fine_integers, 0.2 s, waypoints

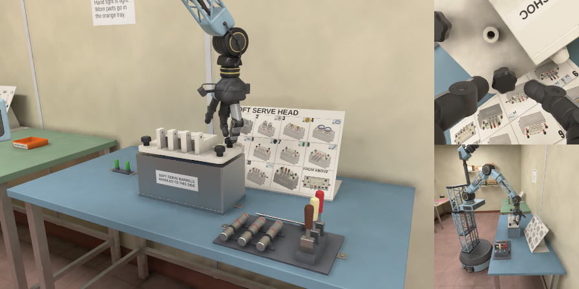R 786 -94 222, 3 6 -100, 39 92 7, 39, tips 0 -32 176, 30 124 157, 0 30 178, -30 125 157. Base. Camera 6 -876 486, 66 71 -26, 73 -69 -3
78631,-9382,22167,6307,30630,1014,3936,0,-3250,17579,3034,12399,15729,0,3016,17785,-3034,12505,15652,0,0,0

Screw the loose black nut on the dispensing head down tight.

78635,-9368,20750,6273,30649,1111,3966,0,-3315,17579,3034,12490,15756,0,3052,17767,-3034,12446,15664,-1,0,1
